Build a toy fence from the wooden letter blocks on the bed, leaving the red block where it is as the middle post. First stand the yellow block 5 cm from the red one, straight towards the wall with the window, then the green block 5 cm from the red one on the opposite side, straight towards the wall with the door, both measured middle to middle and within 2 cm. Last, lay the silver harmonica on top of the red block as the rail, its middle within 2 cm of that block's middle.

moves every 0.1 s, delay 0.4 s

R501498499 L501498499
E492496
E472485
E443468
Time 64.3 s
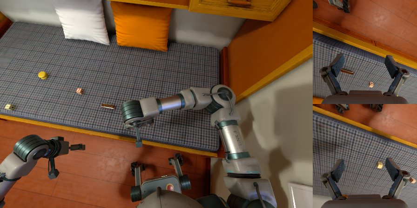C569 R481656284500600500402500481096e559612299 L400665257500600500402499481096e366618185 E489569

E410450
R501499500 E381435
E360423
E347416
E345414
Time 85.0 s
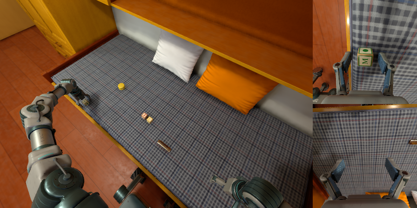C560 R569657243500600500422500563096e608613173 L363712378499600500558500581054e376622307 E539560

L500498498
hold
hold
L501483499
L503468499
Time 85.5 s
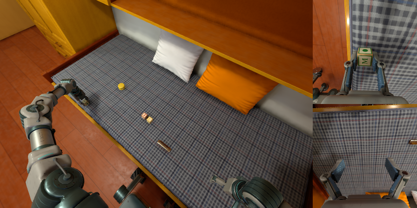C560 R569657243500600500422500563096e608613173 L363712378499600501558500581032e375622306 E539560

L513460496500500500500
L528463493
L542476491499501500500
L551489489499501499500
L555497488
L555498488500501499500
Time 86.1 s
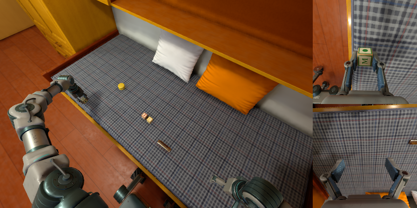C560 R569657243500600500422500563096e608613173 L367700378499600501558500581032e370612302 E539560

L555498488
L555498489
L555499488499501500500
L554498488
L554498488500501499500
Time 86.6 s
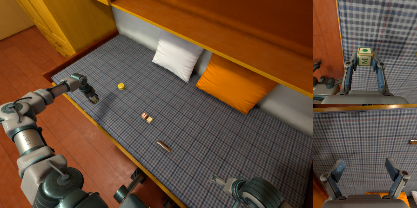C560 R569657243500600500422500563096e608613173 L395696372499600501560500580032e370611302 E539560

L554497489500501499500e520516515
L554498489e524517517
L555497489
L555499488500501500500
L554498488
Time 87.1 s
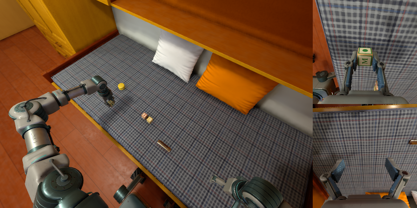C560 R569657243500600500422500563096e608613173 L424696367500600500561500580032e376618308 E539560

L554499488500501499500
L552502489500501499500
L538511492
L522518494
L509513497
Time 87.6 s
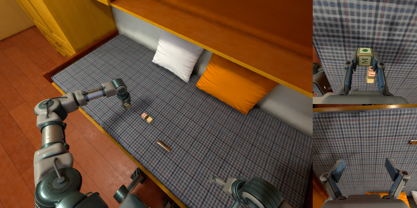C560 R569657243500600500422500563096e608613174 L453696361499600500562501579032e391628316 E539560

hold
hold
hold
hold
hold
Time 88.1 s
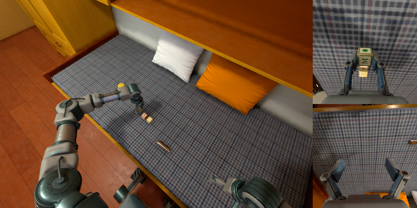C560 R568657243500600500422500563096e608613174 L468702358500600500562500578032e399634319 E539560

L499507499500501500500
L498516498
L499519498e506506500
L500516498501500500500
L500510499
L499506499500500500535
L500501499
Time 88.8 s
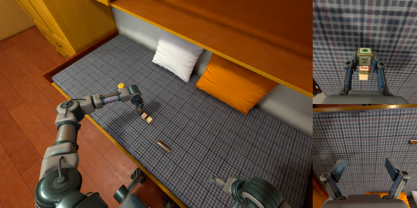C560 R568657243500600500422500563096e608613174 L467707358500600499563501578032e400635318 E539560

L500499499
hold
hold
hold
hold
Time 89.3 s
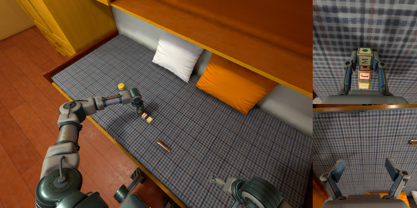C560 R569657243500600500422500563096e608613174 L467712358500600500563500578048e401637318 E539560

hold
L500485499
L501471498
L505461493
L510460485
L518473474
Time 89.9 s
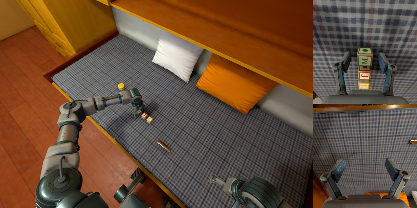C560 R569657243500600500422500563096e608613174 L467711358500600500563500578068e400636318 E539560

L525490463
L529500458
L530501457e520510505
L530501457500499500500
L530500458
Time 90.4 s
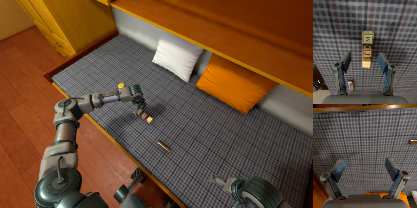C560 R569657243500600500422500563096e608613174 L475696348500600500563500578067e400633319 E539560

L529501457
L529501458
L529501459
L529501458
L529501458500500500500
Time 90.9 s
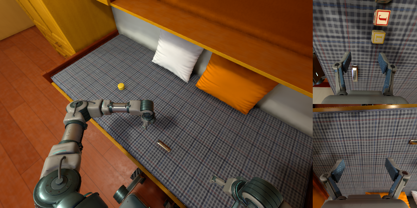C560 R568657243500600500422500563096e607613174 L490697325500600501562500578067e411639321 E539560

L528501459e538513496
L524501465
L518500474
L509499486
L503499495
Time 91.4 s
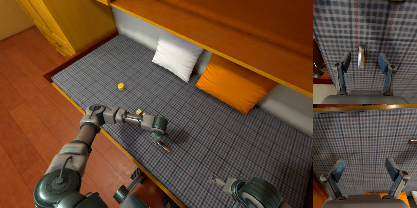C560 R568657243500600500422500563096e607613174 L506699303500600501562500579067e429647320 E539560

hold
hold
L499498500500499500500
hold
L499504503
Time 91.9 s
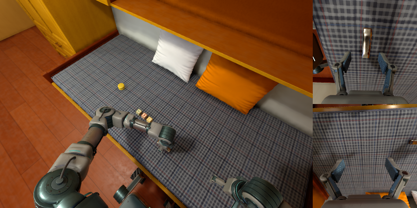C560 R568657243500600500422500563096e607613174 L511699296500600501562500578067e435649319 E539560

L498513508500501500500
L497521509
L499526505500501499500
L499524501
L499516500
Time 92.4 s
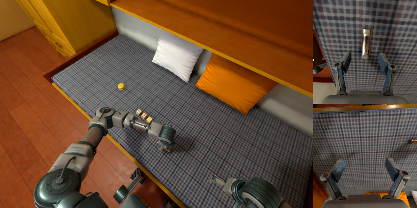C560 R568657243500600500422500563096e607613174 L511702298499600500562500579067e434650318 E539560

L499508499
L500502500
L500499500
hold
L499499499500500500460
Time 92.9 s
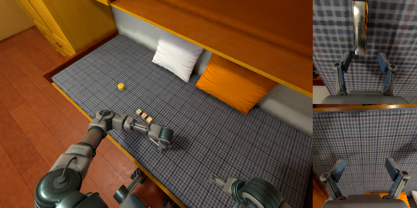C560 R568657243500600500422500563096e607613174 L510713299500600500562500578068e433654316 E539560

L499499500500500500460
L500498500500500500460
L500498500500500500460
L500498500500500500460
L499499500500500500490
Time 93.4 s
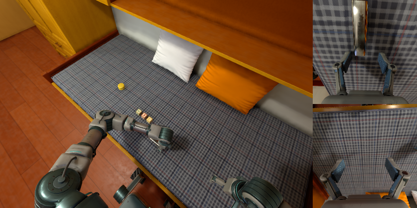C560 R568657243500600500422500563096e607613174 L511713299500600500562500578058e433654316 E539560

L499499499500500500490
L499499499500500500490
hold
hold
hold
